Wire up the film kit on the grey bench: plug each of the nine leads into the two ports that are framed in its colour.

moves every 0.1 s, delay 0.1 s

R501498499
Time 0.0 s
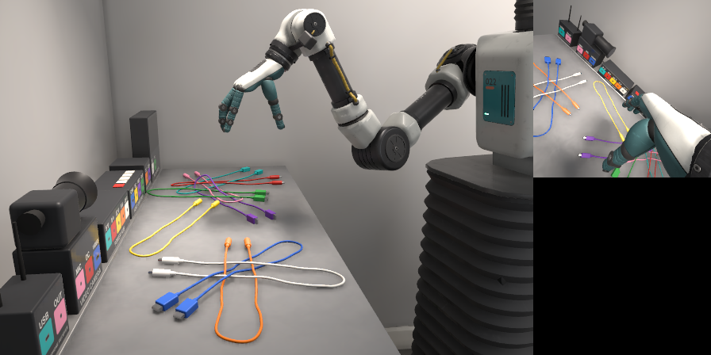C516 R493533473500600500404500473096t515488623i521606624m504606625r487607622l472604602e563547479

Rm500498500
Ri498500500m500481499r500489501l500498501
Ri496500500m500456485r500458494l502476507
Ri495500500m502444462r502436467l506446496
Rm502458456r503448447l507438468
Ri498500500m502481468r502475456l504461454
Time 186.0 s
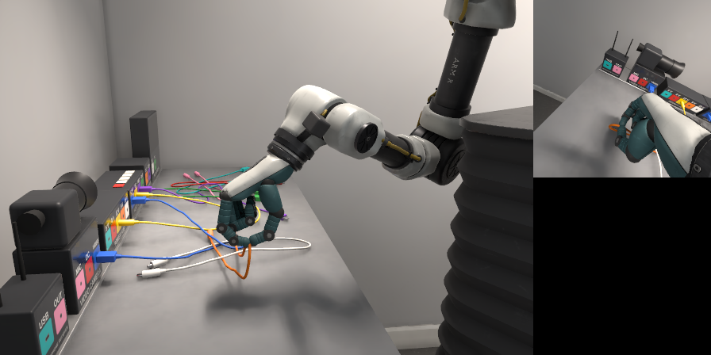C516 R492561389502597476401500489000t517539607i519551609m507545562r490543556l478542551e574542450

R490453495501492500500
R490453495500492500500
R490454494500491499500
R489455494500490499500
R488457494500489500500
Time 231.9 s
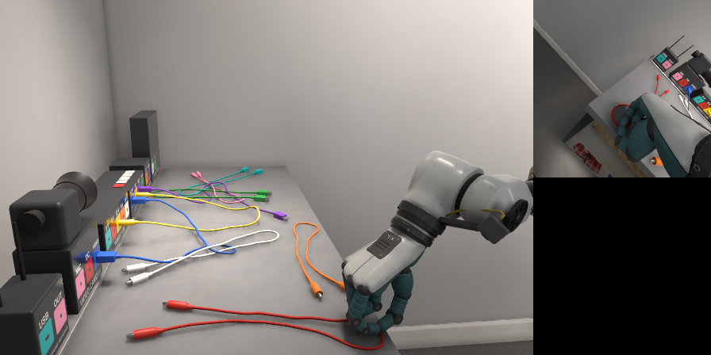C516 R536588372500600500407500464000t518539606i519553607m507544567r490542558l478541553e629546419

Rt499487502i498514500l501498506
Rt500492501i499508501m500500502
Rt500498499i500502500m500500504r500500502
hold
R500498499i500499500
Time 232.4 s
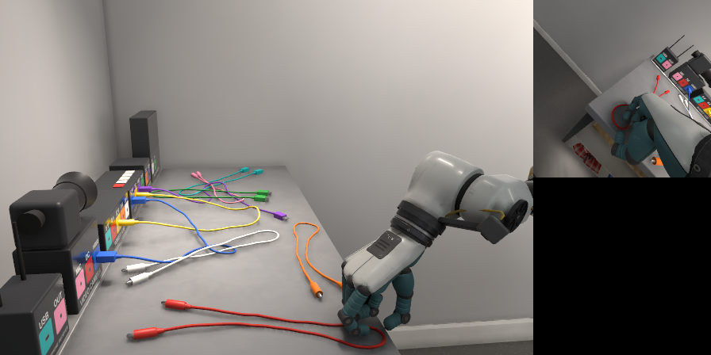C516 R536588372500600500407500464012t518528606i518566607m507543573r490541566l479539559e629546419

R500496499
R500492499
R501486499
R499479499500501500500
R497473498500503500500
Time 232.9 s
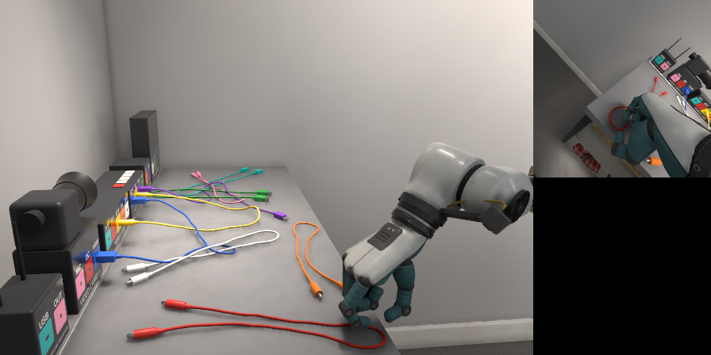C516 R536583372500600500406500465011t518528606i518566607m507543574r490541566l479539559e628546419

R490473498500509500500
R479476497499518499500
R468481496497528499500
R458486496497536500500
R454489496497541500500
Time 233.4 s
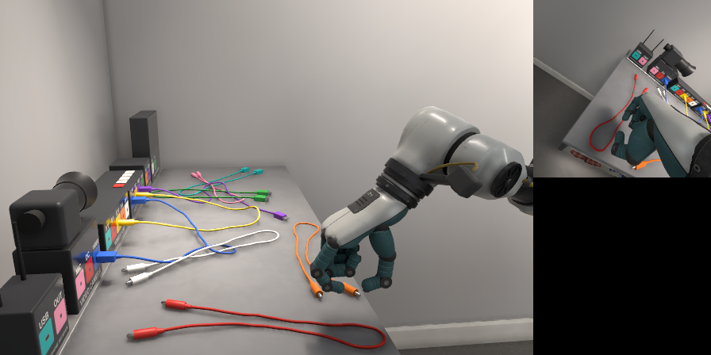C516 R523572371500600496400500504011t518528606i518566607m507543574r490541566l479539559e615547408

R452490495496543501500
R459490498496542503500
R469491503495541504500
R484493511494541506500
R500494520493541509500
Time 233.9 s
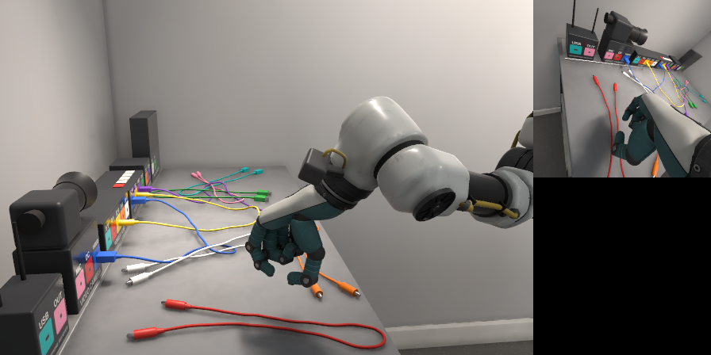C516 R503568372489599490432500573011t518528606i518566607m507543574r490541566l479539559e595542393

R511495525493541512500
R516496527494541514500
R517497526497539514500
R516497525499537513500
R513497520500531511500
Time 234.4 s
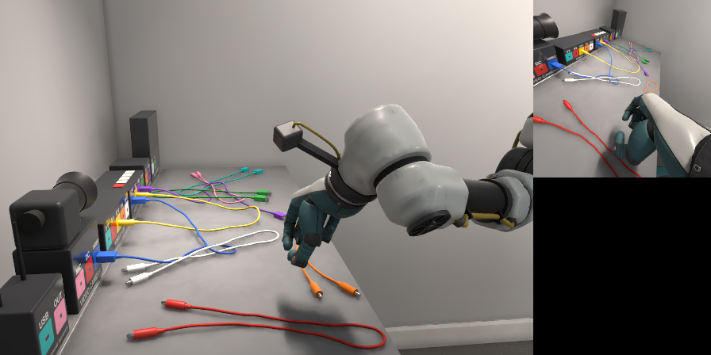C516 R509566386461592500499499600011t518528606i518566607m507543574r490541566l479539559e598543394

R509498514500522508500
R505498509501514505500
hold
R501498500
hold
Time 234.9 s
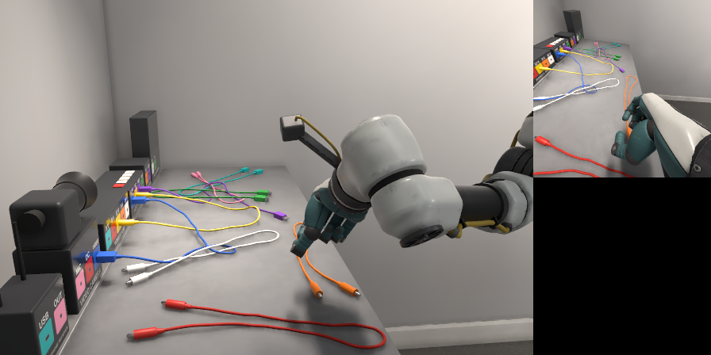C516 R511566391454588511522499598011t518528606i518566607m507543574r490541566l479539559e597543394

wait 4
R502498500
hold
hold
hold
B503499500
B510496500
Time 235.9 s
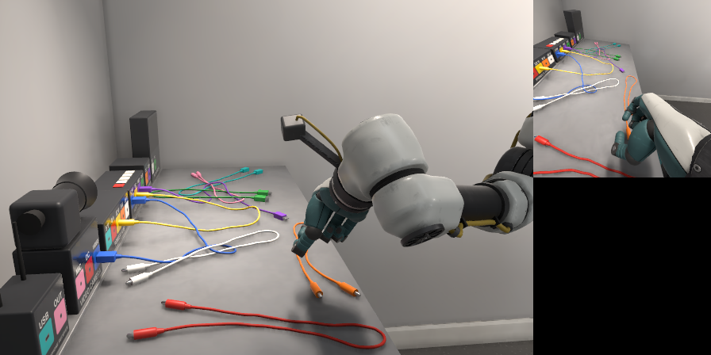C516 R511566391454588511522499598011t518528606i518566607m507543574r490541566l479539559e597543394

B521491500
B531486500
B538484501
B541482501
B541482500
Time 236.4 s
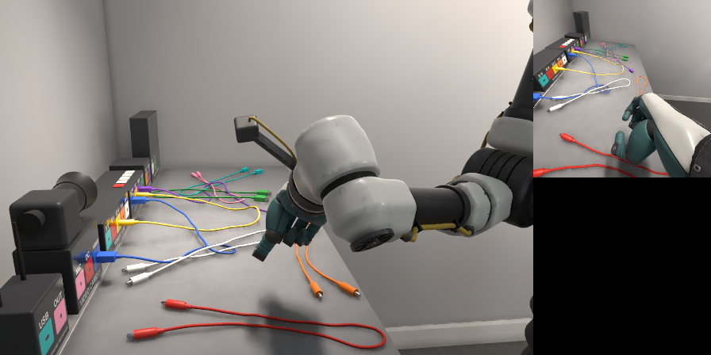C516 R493566386455588511521499598011t518528606i518566607m507543574r490541566l479539559e578543390

B538484500
B532487500
B523490500
B513494500
hold
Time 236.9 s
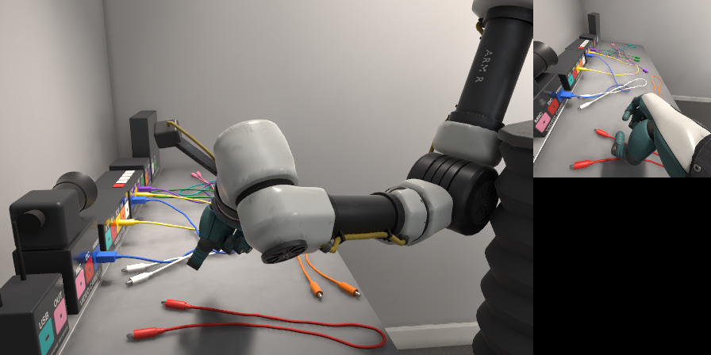C516 R476566382455588511522499598011t518528606i518566607m507543574r490541566l479539559e563543386

hold
hold
hold
hold
hold
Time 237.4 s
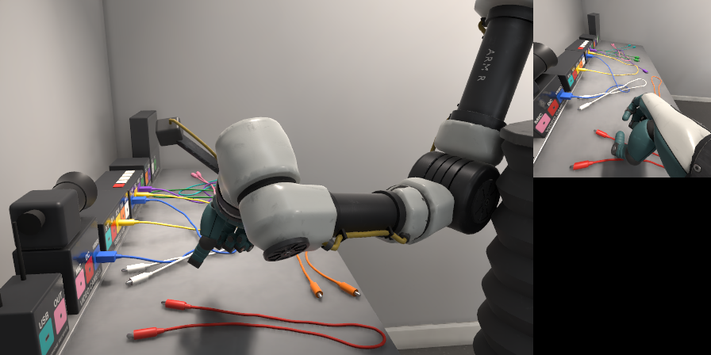C516 R477566382454588511522499598011t518528606i518566607m507543574r490541566l479539559e563543386

R500499499
hold
hold
hold
R501504500
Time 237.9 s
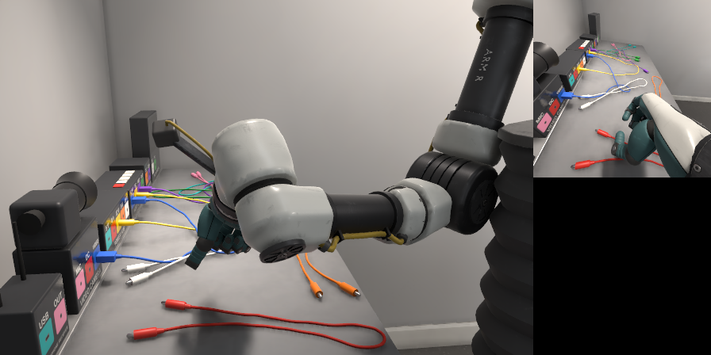C516 R477566382454588511522499598011t518528606i518566607m507543574r490541566l479539559e563543386

R500511499
R500520499
R500525499
R500523499
R501515499499500501500
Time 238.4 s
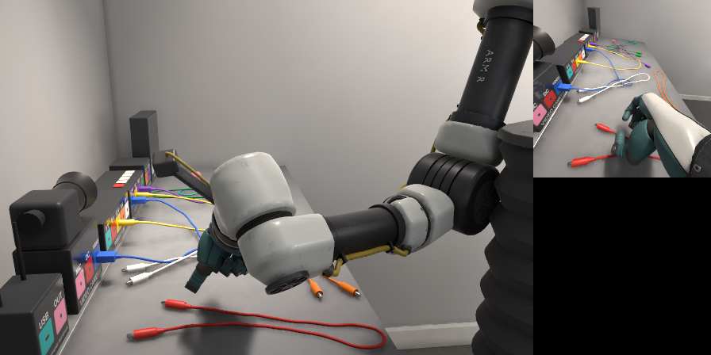C516 R476576382454588511522499598011t518528606i518566607m507543574r490541566l479539559e564543386

R501507500
R501501500
hold
hold
R495501502t500498500i500502500
R489505504500501500500
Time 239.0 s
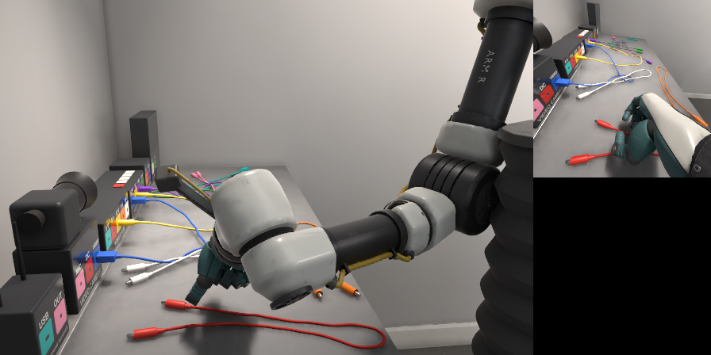C516 R476579382454588510522500598011t518528606i518566607m507543574r490541566l479539559e564543386

R483510507500502500500
R479514508500503500500
R484515507
R492514504500501500500
R498510501
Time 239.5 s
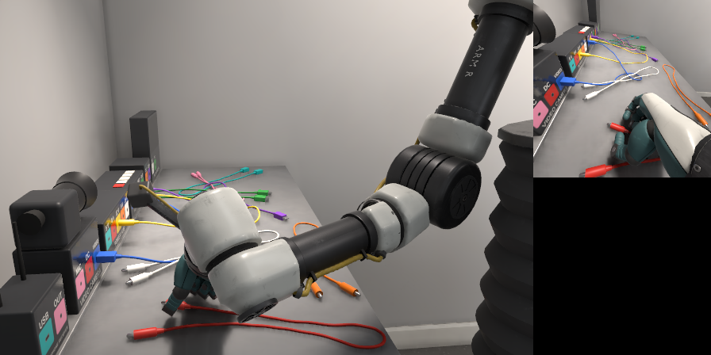C516 R467586386455588512525500597014t518526606i518567607m507544574r490541566l479539559e556541386

R500505500500500500500t500505500i500495500
hold
R501499500
Ri501495500
Rt500501500i501495500
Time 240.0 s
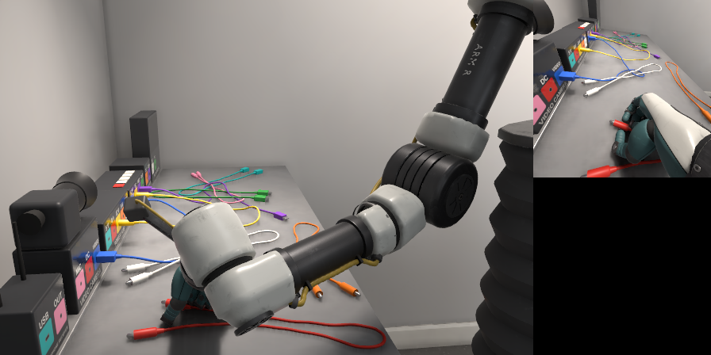C516 R467589386455588512525500597007t518531606i518563608m507543574r490541566l479539559e555540386

Rt500501500
Rt499503500i500495500
Rt500504500i500495500
Rt500502500i499500500
Rt501512494i502488493m500500499r500500499l500500499
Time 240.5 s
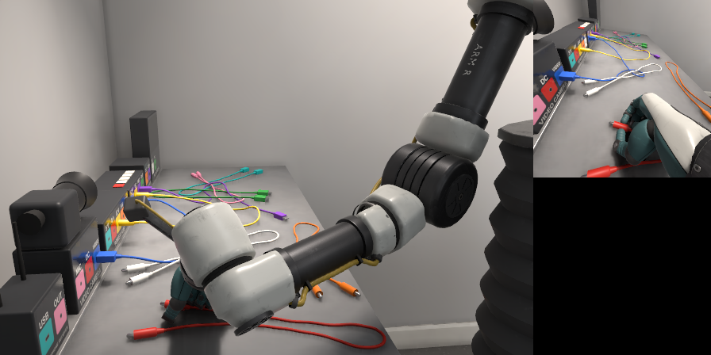C516 R467589386455588512525500597002t518533607i518557608m507543574r490541566l479539559e555540386

Rt503525484i505478483m500500497r500500497l500500497
Rt504528480i506474479l501500497
Rt503525483i505477483m500500497r500500497
Rt502521487i504480486m500500497r500500497l501501498
Rt502516490i503484489m500500497l500500498
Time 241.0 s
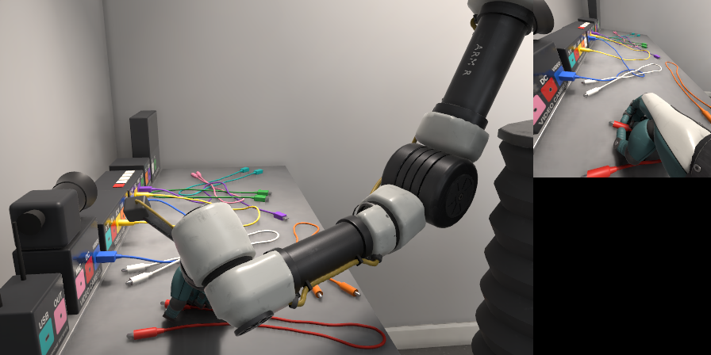C516 R467589386455588512525500597000t518536606i519556608m507544571r490540563l479539556e555540386

R501497500i503484490m500500497r500500497l500500498
R501494500m500500497r500500497l500500498
R501488500
R501482499m500500497r500501497l500501498
R501479499
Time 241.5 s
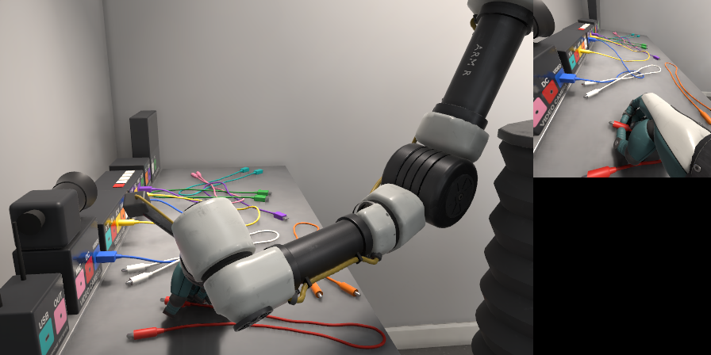C516 R467586386455588512525500597000t518535606i519556608m507544566r491540559l479540553e555540387

R501479500
R501484500m500501498r499501499l500501499
R501489500
hold
Rr500501499
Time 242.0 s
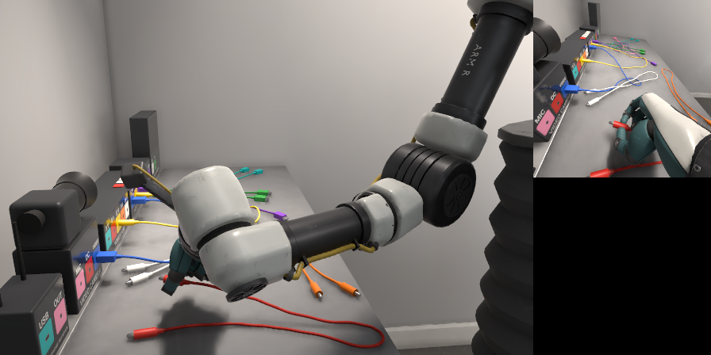C516 R467578386455588512525500597000t518535606i519556608m507545563r490542557l478541551e555540387

R501498499
hold
hold
hold
R496490503500498499500
R489481507500496499500
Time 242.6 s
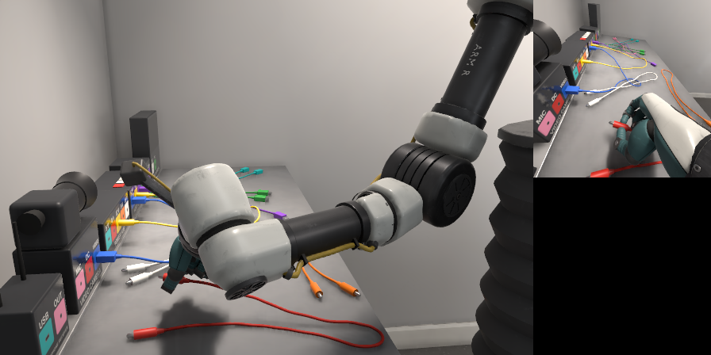C516 R466577386455589511524500597000t518535606i519556608m507545563r490543556l478541551e554540388

R478478513500493498500
R470484518499491496500
R465499519499490496500
R466515516500492496500t502517489i503483488
R474518509500495498500t502520486i504480485
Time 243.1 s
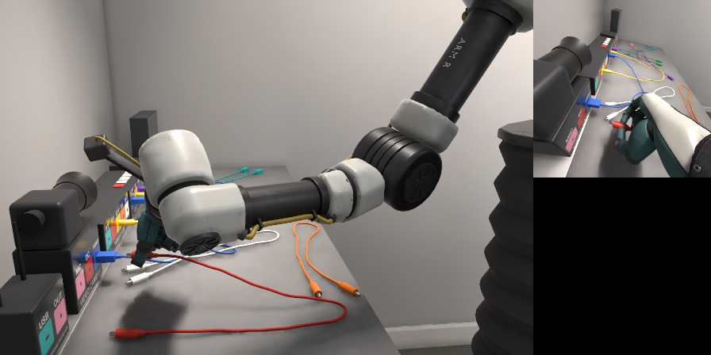C516 R450575394460591504510500600000t518535606i519556608m507545563r490543556l478541551e543535393

R484513503500497500500t503523484i505478483
R494507499t504526481i506475480
Rl500501500
Rt503522485i505478484m500501498r500501499l500501499
Rt502518488i504482487r500501498
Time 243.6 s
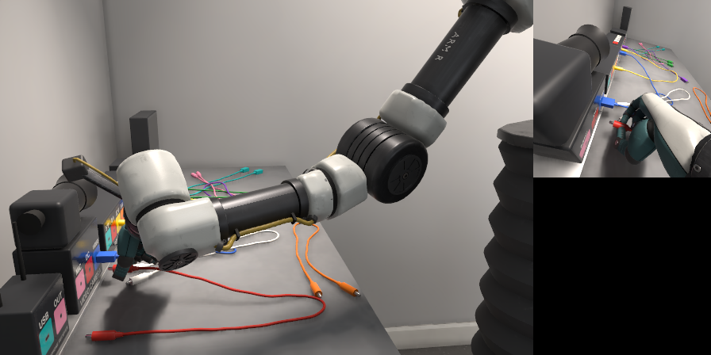C516 R446579395460592503507499600000t518536606i518556608m507545562r490543556l478542551e540533392

Rt502515490i504484489
R500498500m500500501r499500500
R496498500500498499500
R491498500499496498500
R489497499
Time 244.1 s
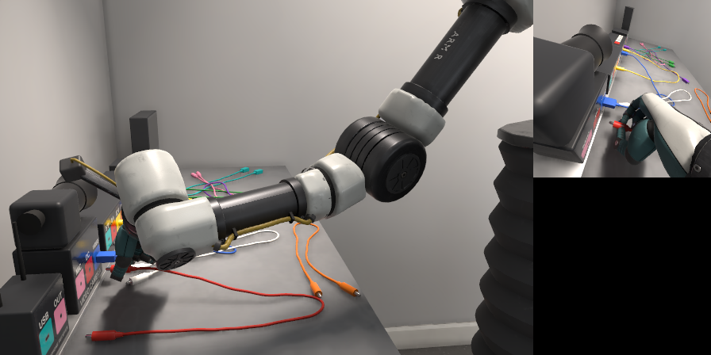C516 R444579395461592502504500600000t518535606i519556608m507545562r489543555l478542550e539532392

R491497499
R493498499
R495498500
R495497500
R496497499
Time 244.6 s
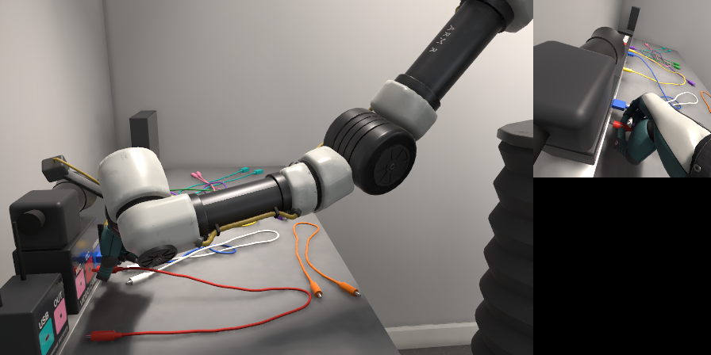C516 R439579395462592501503500600000t518535606i519556608m507545562r489543555l478542550e535529389

R497498499
R497498499
Rt502519488i504482487l500500501
Rt503522486i505479484
Rt503524483i506477481
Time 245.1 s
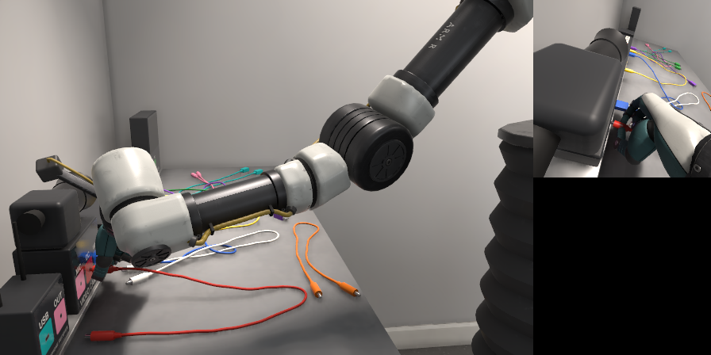C516 R438579395462592501504500600000t518535606i519556608m507546562r489543555l477542551e533528388

Rt504527480i507474478
R499497499t505530475i508472473
R497497499501498500500
R495496499501497500500
R494496498500497501500t505529476
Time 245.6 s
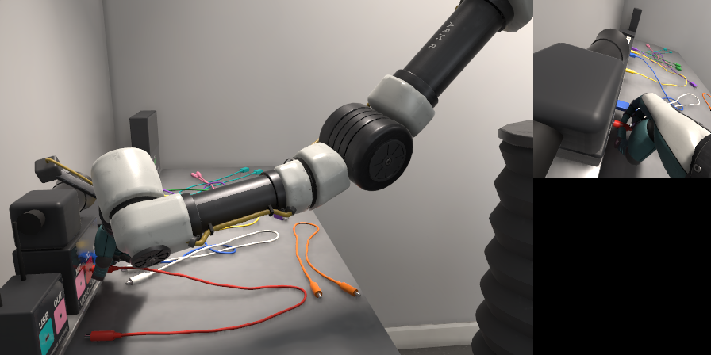C516 R438579394462593501502499600000t517537605i518558608m507546562r489543555l477542551e533527388

R493496498500498501500
R492496498
R491496498
Rt507527478i508469472
Rt507527477i508469473
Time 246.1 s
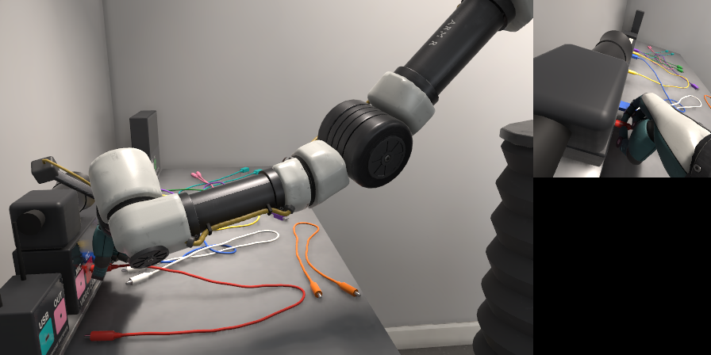C516 R437579394462593501501499600000t515539605i518559608m507546562r489543555l477542551e532526387

hold
hold
R492496497499498501500
R491495496499497501500
R490495495499497501500
